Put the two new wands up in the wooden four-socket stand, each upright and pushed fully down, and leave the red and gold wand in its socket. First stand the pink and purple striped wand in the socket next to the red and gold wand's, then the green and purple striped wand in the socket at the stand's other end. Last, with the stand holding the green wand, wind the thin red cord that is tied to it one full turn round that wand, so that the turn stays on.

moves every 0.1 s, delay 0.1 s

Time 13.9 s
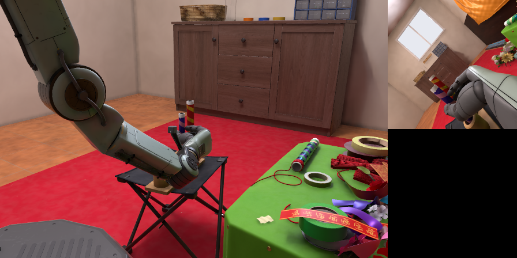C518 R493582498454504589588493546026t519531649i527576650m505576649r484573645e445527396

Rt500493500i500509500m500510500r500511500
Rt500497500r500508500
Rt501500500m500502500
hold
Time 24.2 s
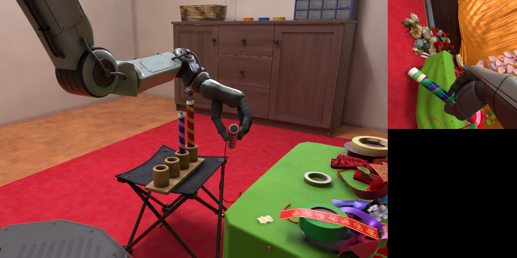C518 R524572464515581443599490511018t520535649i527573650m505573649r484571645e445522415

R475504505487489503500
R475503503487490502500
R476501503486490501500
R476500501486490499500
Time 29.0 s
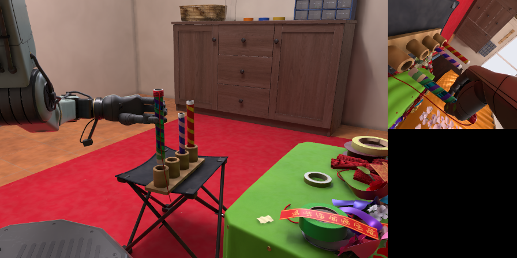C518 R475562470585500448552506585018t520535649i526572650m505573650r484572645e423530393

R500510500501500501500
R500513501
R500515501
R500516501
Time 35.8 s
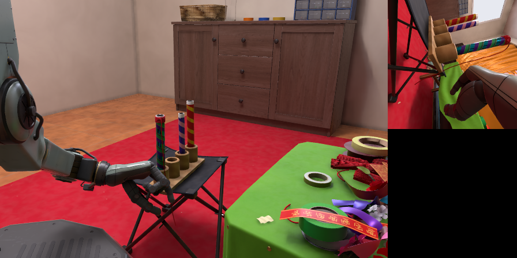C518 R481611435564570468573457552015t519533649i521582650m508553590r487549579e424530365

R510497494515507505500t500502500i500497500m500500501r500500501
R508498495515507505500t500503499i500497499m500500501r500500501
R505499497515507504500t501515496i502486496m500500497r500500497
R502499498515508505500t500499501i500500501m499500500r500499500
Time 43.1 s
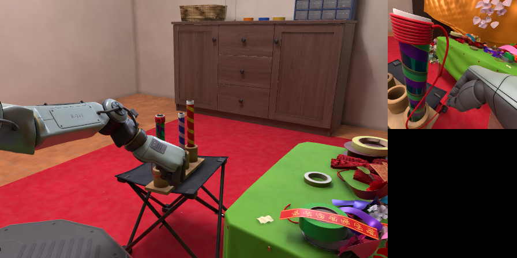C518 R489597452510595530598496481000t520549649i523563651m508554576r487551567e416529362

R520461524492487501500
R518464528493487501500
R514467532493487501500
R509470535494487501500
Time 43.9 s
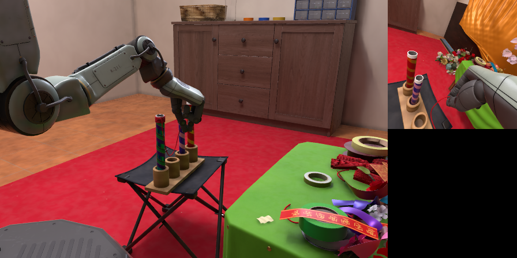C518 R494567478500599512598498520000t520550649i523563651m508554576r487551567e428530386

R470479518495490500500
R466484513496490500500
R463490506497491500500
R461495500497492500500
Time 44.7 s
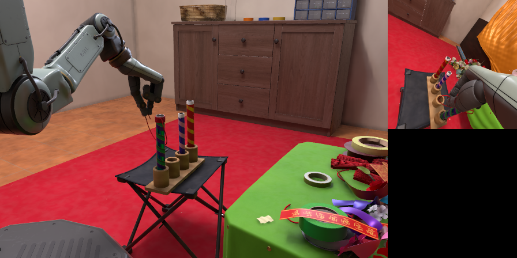C518 R463558476501600502590498544000t520550649i523563651m508554576r487551567e424531378

R494507461499497501500
R504508460499498500500
R515511463498499501500
R523513469497500501500
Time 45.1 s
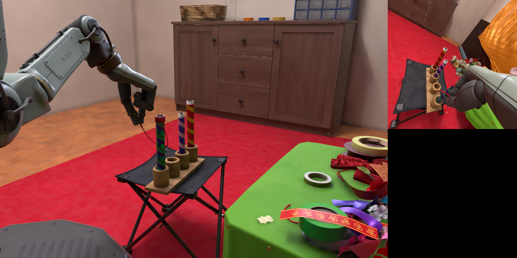C518 R464561459500600501588500547000t520550649i523563651m508554576r487551567e420529361

R531515477496501501500
R536515486495502502500
R538516497495503503500
R539516507495503503500
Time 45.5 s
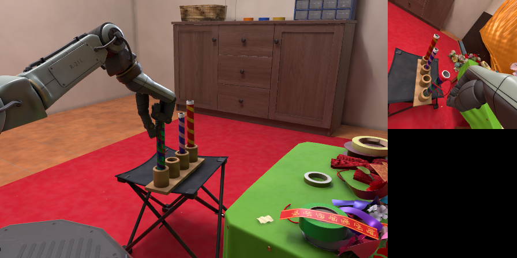C518 R481568452495600494590507544000t520550649i523563651m508554576r487551567e416529365

R536517517495503503500
R531516525495504503500
R523515532496506503500
R516515536496507501500
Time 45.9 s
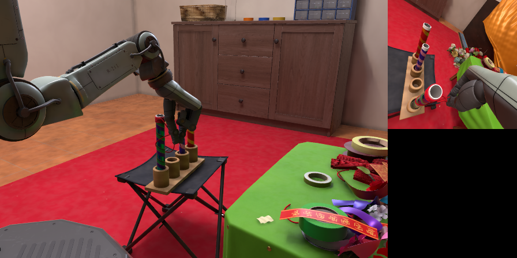C518 R492573461489599488591514538000t520550649i523563651m508554576r487551567e427530383

R507515537497507498500
R500514537498507495500
R491514534500506491500
R482515530501505487500
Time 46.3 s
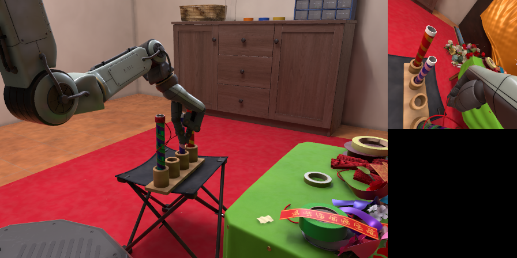C518 R491580478498599485596506526000t520550649i523563651m508554576r487551567e432529396

R475516523502503484500
R471515517504501484500
R472517513504498487500
R475519512502497491500
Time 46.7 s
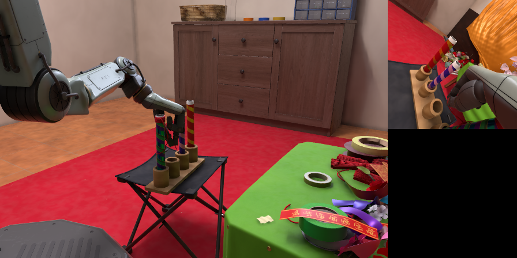C518 R482586485518598489596485526000t520550649i523563651m508554576r487551567e428529396

R479521509501496496500
R483519506501495499500
R488514502501496500500
R493509501
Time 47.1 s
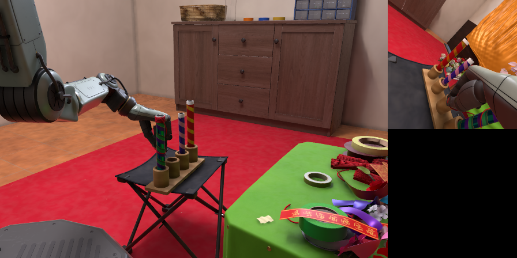C518 R474593488523597492593480531000t520550649i523563651m508554576r487551567e426529395

R496506500500499501500
hold
hold
hold
hold
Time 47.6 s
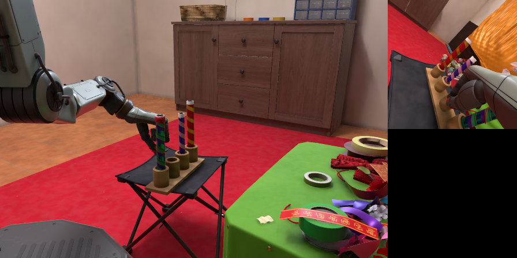C518 R473594488523597492593481532000t520550649i523563651m508554576r487551567e426529395

Rt501508497i501492497m500499502r500500502
Rt500498499i498505501m500498508r500498506
Rt500490499i498508499m500499509r500495509
Rt500488500i498515501m500500507r500497509
Rt500489500i499511499m500500507r500500507
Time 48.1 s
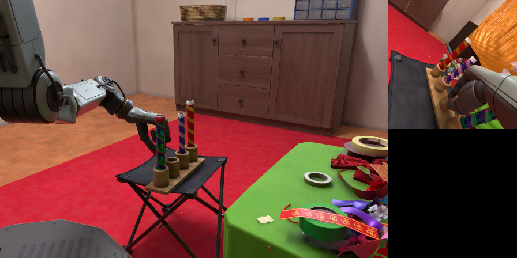C518 R473594488523597492593481532000t519542648i521570650m508553584r487547576e426529395

Rt500495500i499505499m500500503
Rt500499500i500499499m500500503r500501502
Rm500500502
R500497501
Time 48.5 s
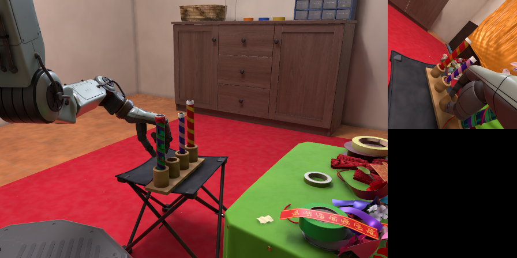C518 R473594488523597492593481532007t519537648i521575650m508552589r487549579e426529395

R499491501
R497484501
R495477502t500498500i500502500
R490470503t500495500i499505500
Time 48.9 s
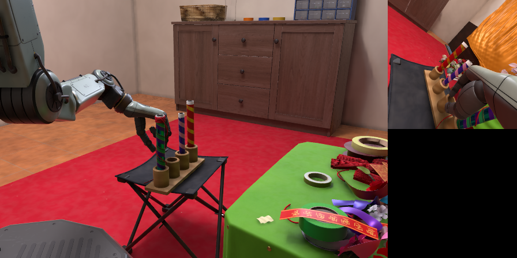C518 R471584489523597492593481532008t519537649i521575650m508552590r487549580e426530394

R485466503t500492500i499509500
R480463503t500491500i498510500
R477460504i499507500
R479466504
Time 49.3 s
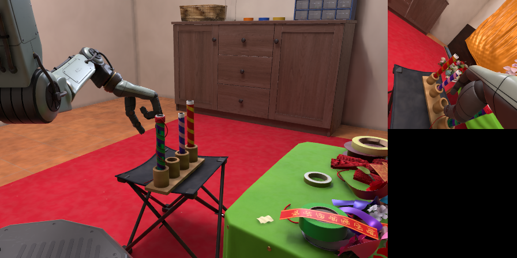C518 R461567490523597493593481532022t519528649i520585650m508552590r487549580e424529395

R485476503
R492488501
R498497501
R500501501
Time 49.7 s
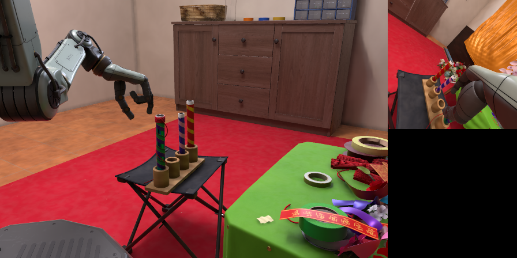C518 R458562490523597492593481532023t519527649i520586650m508552590r487549580e424529397

hold
hold
hold
hold
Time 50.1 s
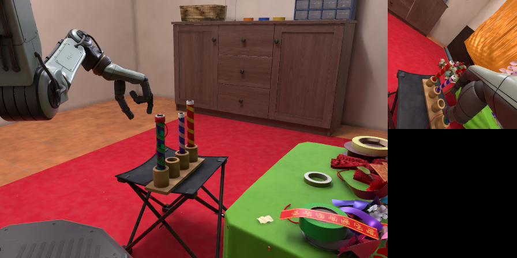C518 R458562490523597492593481532023t519527649i520586650m508552590r487549580e424529397

hold
hold
hold
hold
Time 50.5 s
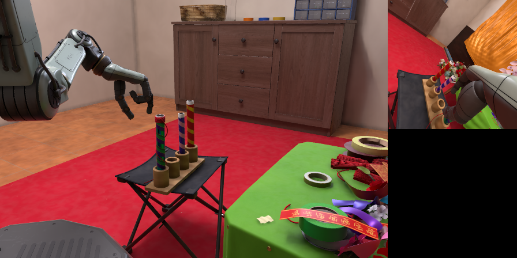C518 R458562490523597492593481532023t519527649i520586650m508552590r487549580e424529397

done
